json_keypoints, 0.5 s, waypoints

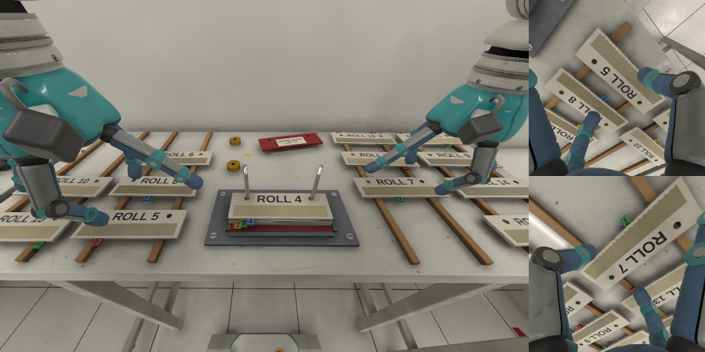R 369 -258 48, -1 0 -100, 100 1 -1, 56, tips 0 -35 123, 93 0 111, 0 35 123, -93 0 111. L 300 175 78, 0 -1 -100, -100 -2 0, 56, tips 0 35 124, 96 0 109, 0 -35 123, -96 0 108. Base. Head 0 43. Camera 159 0 234, 73 0 -68, 0 -100 0
{"right": {"points": [369.7, -257.8, 167.6, 330.8, -258.5, 47.8, 407.2, -257.4, 47.3], "thumb": [0.0, -34.7, 123.0], "index": [92.9, 0.0, 111.5], "middle": [0.0, 35.1, 123.2], "ring": [-92.9, 0.0, 111.5]}, "left": {"points": [301.0, 176.0, 197.9, 262.3, 174.3, 78.1, 338.6, 175.6, 77.8], "thumb": [0.0, 35.0, 123.7], "index": [95.8, 0.0, 108.7], "middle": [0.0, -34.7, 123.4], "ring": [-96.0, 0.0, 108.4]}, "base": [0.0, 0.0, 0.000], "head": [0.000, 0.749]}

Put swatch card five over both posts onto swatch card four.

{"right": {"points": [369.8, -258.0, 167.4, 330.7, -258.8, 47.7, 407.4, -257.7, 47.2], "thumb": [0.0, -34.9, 123.0], "index": [97.0, 0.0, 107.5], "middle": [0.0, 34.6, 123.1], "ring": [-97.0, 0.0, 107.5]}, "left": {"points": [299.2, 190.7, 139.6, 261.0, 190.4, 19.5, 337.4, 190.6, 19.6], "index": [95.8, 0.0, 108.5], "middle": [0.0, -34.2, 123.3], "ring": [-95.6, 0.0, 108.3]}, "base": [0.1, 0.0, 0.000]}
